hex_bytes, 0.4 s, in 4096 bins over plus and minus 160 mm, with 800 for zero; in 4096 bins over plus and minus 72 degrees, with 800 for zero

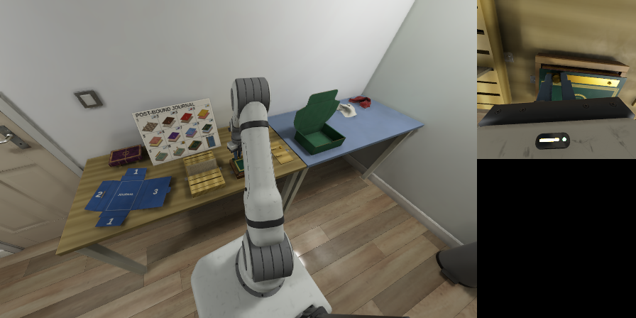R -5 682 670, 0 100 0, 83 0 55, 15. Base. Camera 758, 0 73 69, 100 0 0

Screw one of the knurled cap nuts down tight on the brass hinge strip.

8018017F88077F6804C4B800800800
